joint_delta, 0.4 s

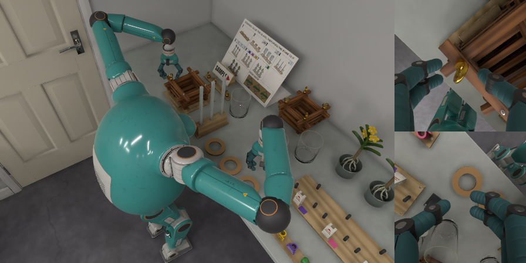R joints 95 102 -68 134 112 -89 -80, 305 -313 206, -1 -1 -100, -70 71 0, 25, tips 0 -22 146, 12 21 147, -12 20 146. L joints 30 113 -22 129 -74 75 -5, 306 390 136, 0 1 -100, 74 -67 -1, 46, tips 0 32 145, 12 -32 147, -12 -31 146. Torso joints 474. Base. Camera -232 -705 1178, 34 53 -78, 85 -53 1

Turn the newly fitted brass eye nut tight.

R500500500500500500500499t500501500i500500500m500500500 L485515505492513490884501t500500500i500500500m500500500
